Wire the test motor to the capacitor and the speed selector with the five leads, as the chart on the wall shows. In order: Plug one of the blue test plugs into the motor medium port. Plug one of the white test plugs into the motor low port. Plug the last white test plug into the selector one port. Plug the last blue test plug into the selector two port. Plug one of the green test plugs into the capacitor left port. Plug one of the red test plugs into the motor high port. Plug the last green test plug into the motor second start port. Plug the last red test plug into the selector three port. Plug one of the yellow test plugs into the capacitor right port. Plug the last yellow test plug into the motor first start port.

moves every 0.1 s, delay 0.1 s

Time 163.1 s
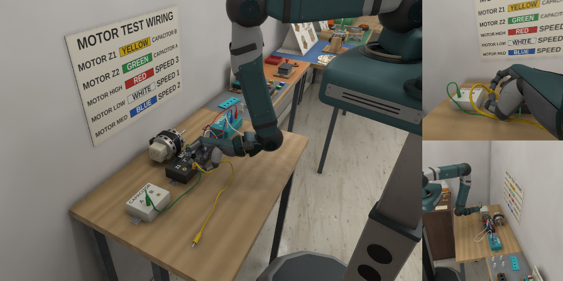C533 R480634417434555448429478566000t517537605i523556608m507545563e519528427

R454499474478501506500
R459504484482501504500
R466509492487502503500
R478514499492502502500
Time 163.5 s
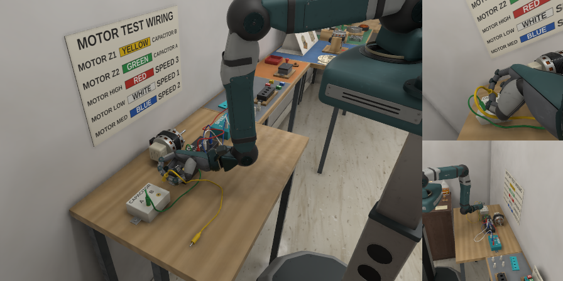C533 R463635408431534437430492571000t516537605i525555608m507545563e519534422

R488516504
R495511505
Rt503511495i496490494
Rt503507497i495493496
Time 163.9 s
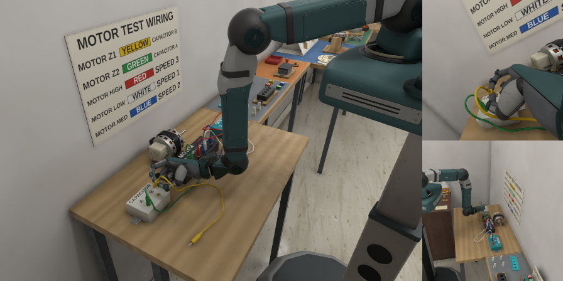C533 R459639409430532436431493572000t515537605i524556608m507545563e520539422

Rt503505498i496494497
Ri500493496
hold
Rt502507497
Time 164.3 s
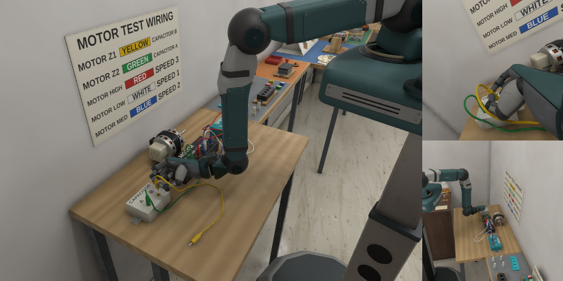C533 R459639409430532437431493572000t516536606i518557609m507545563e520539422

hold
hold
hold
hold
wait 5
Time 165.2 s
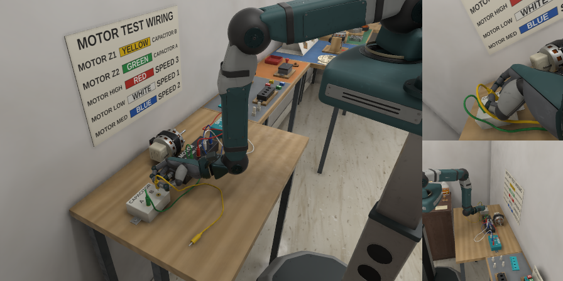C533 R459639409430532437431493572000t516535606i518557609m507545563e520539422

hold
hold
hold
hold
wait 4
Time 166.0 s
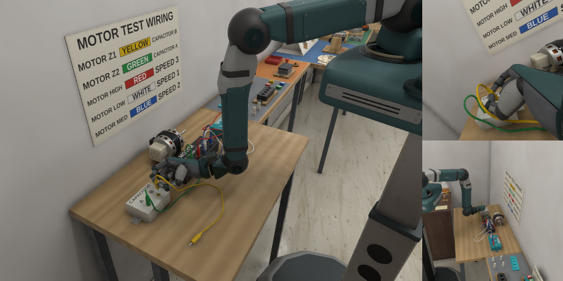C533 R459639409430532437431493572000t516535606i518557609m507545563e520539422

hold
hold
hold
R500501500495501499500
R500503501491502499500
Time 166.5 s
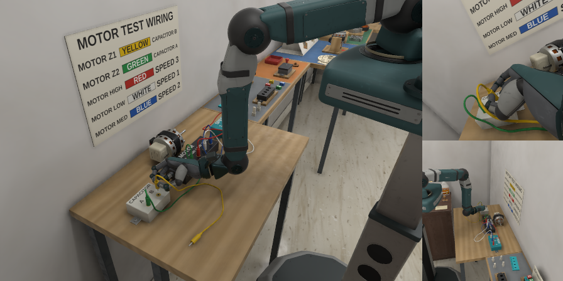C533 R459639409430532436432494573000t516535606i518557609m507545563e520539422

R500503501489502499500
R500503501490502500500
R500504500494501500500
R500504500
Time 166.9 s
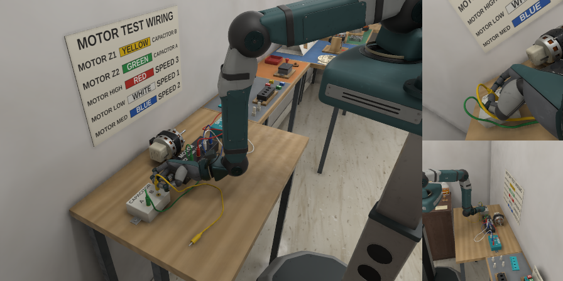C533 R459641409428523435434505575000t517535606i518557609m507545563e521542422

R501504501
R501504501
R500504501
R500503500
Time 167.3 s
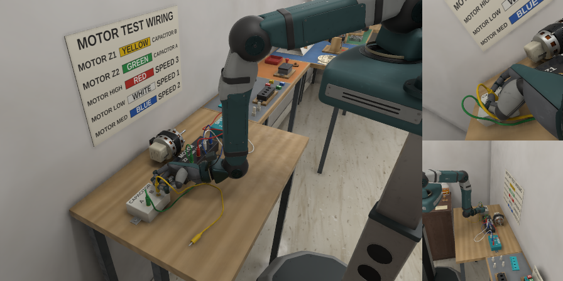C533 R459642409428523435434506575000t517535607i518557609m507545563e521544422

hold
hold
hold
R500502501t502509496i502491495
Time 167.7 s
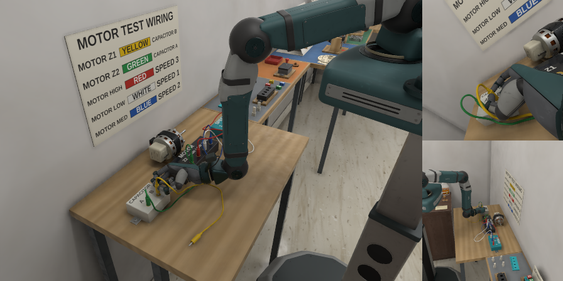C533 R459643409428523435434506575000t517535606i518557609m507545563e521544422

R500503501
R501503500t502510495i502490494
R501504500t502512494i502488493
R501505500t502514493i502487492
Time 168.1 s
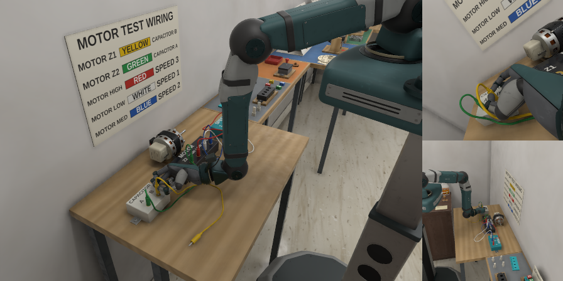C533 R459643409428523435434506575000t517535606i519557609m507545563e521544422

R502505500t502515491i503485490
R501504500t502517490i503484489
R501504500t502518489i503482488
R502505500
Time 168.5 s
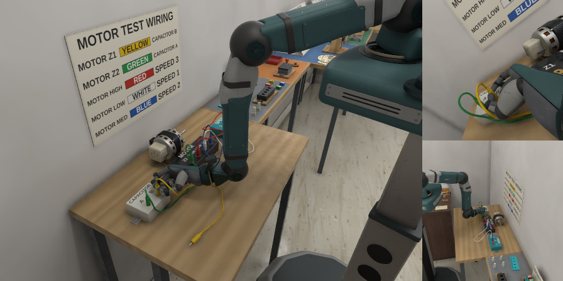C533 R459644409428523435434506575000t518536606i519557609m507545563e521546422

R502506500
R501506500
R501507500
R502507501
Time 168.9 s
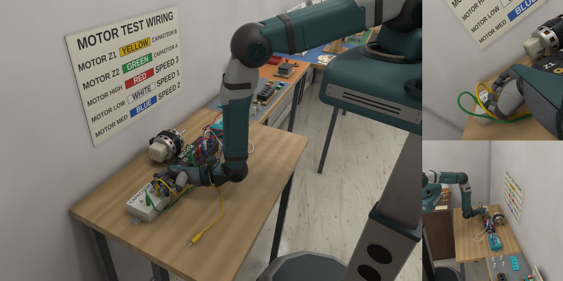C533 R459645409428522434434505575000t518536606i519556609m507545563e522547422

R502508501
hold
R502504500
hold
